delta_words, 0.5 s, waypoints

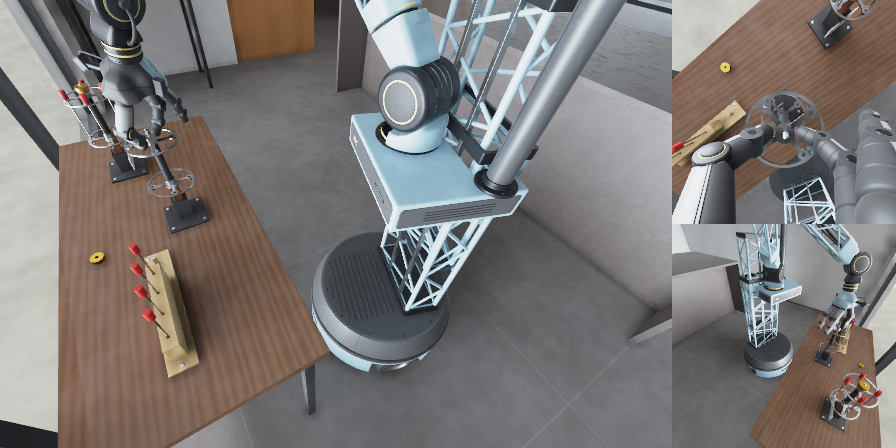R -411 407 612, -19 98 6, 20 -2 98, 29, tips 0 -26 175, 30 105 172, 0 26 177, -30 99 174. Base. Camera 1422, 4 75 66, 100 -5 0

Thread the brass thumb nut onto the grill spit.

R left 4 up 27 near 1 ccw 1 open 17t500491500i500519485m500507500r500523484 B500500500
